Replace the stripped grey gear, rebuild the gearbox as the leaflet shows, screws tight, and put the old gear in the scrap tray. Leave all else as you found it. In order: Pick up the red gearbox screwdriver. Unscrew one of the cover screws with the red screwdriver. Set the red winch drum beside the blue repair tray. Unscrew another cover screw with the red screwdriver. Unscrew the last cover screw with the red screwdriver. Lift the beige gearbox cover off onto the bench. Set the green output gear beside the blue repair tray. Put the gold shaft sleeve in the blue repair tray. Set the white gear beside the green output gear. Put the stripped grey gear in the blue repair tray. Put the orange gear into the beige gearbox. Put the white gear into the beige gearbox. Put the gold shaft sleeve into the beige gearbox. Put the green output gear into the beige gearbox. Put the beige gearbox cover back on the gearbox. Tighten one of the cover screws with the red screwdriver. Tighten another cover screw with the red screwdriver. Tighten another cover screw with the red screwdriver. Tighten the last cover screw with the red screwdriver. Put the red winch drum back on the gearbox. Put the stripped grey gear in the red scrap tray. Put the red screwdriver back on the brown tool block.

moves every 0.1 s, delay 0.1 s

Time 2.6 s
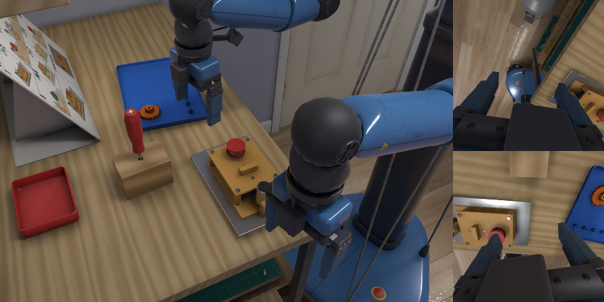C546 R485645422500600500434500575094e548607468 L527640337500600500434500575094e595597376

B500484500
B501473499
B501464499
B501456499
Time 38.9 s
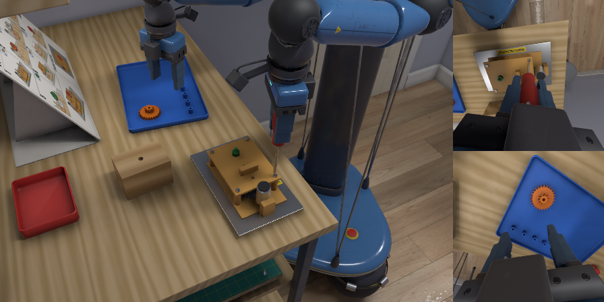C546 R465657461500600500417500555060e533608501 L525638396500600500504500400027e591597437

L501500501500556500500
L501500501500557500500
L501499501500557500500
L501499501500556500500
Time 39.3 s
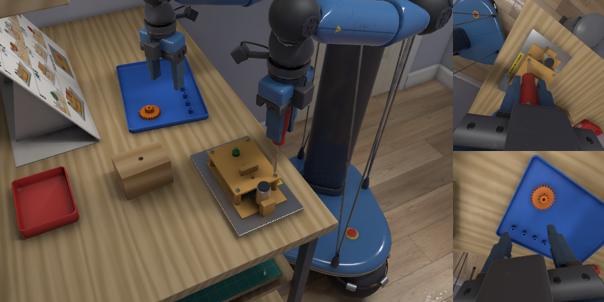C546 R465657461500600500417500555060e533608501 L525638396500600500426500432027e591597437

L501500501500556500500
L502500500500557500500
L502499500500557500500
L501499500500556500500
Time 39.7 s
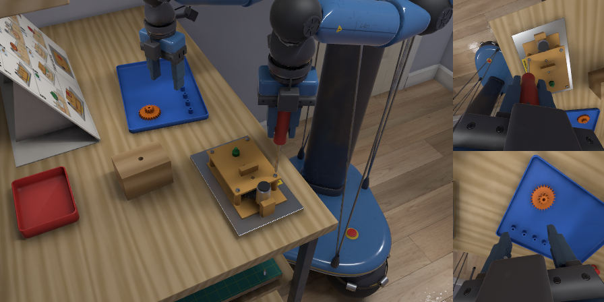C546 R465657461500600500417500555060e533608501 L526638396500600500401500513027e591597438

L501499499500556500500
L501500499500556500500
L501500499500557500500
L501499499499557500500
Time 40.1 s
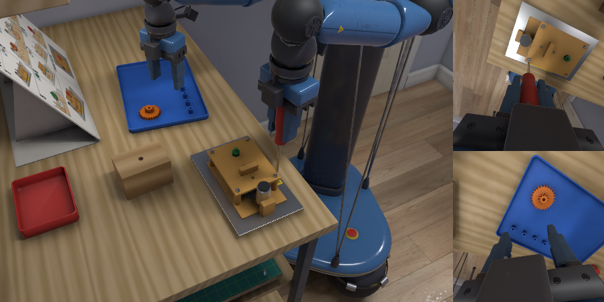C546 R465657461500600500417500555060e533608501 L526638396500600500446500584027e591597438

L501499499499556500500
L500500499500556500500
L500500499500556500500
L499500499500557500500
